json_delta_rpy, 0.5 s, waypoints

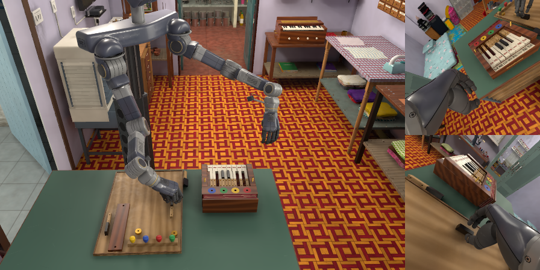R 516 -295 867, 5 5 -100, 72 69 7, 20, tips 15 29 125, 24 64 125, 6 64 126, -10 40 66, -22 39 60. L 647 198 991, -13 5 -99, -64 76 12, 20, tips 15 -29 124, 21 -64 125, 4 -64 126, -12 -65 122, -28 -67 109. Base. Camera 1282 -954 1890, -55 62 -56, 75 67 0

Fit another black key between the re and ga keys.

{"right": {"position": {"x": 0.0, "y": 0.0, "z": -8.0}, "rotation": {"roll": 0.2, "pitch": 0.3, "yaw": 0.0}, "grip": 0.18, "thumb": {"thumb_x": 0.1, "thumb_y": 3.0, "thumb_z": 0.0}, "index": {"index_x": 0.0, "index_y": -2.5, "index_z": 0.0}, "middle": {"middle_x": 0.0, "middle_y": -3.0, "middle_z": 0.0}, "ring": {"ring_x": 0.0, "ring_y": 0.1, "ring_z": -0.3}, "little": {"little_x": 0.4, "little_y": 0.5, "little_z": -0.4}}, "left": {"position": {"x": 0.1, "y": 0.3, "z": 0.3}, "thumb": {"thumb_x": -0.3, "thumb_y": -0.6, "thumb_z": 0.4}, "index": {"index_x": 0.0, "index_y": -0.2, "index_z": 0.0}, "middle": {"middle_x": 0.0, "middle_y": -0.3, "middle_z": -0.1}, "ring": {"ring_x": 0.0, "ring_y": 0.1, "ring_z": 0.0}, "little": {"little_x": 0.1, "little_y": -0.1, "little_z": 0.0}}, "base": {"forward": 0.1, "left": -0.1, "turn_left": 0.0}}
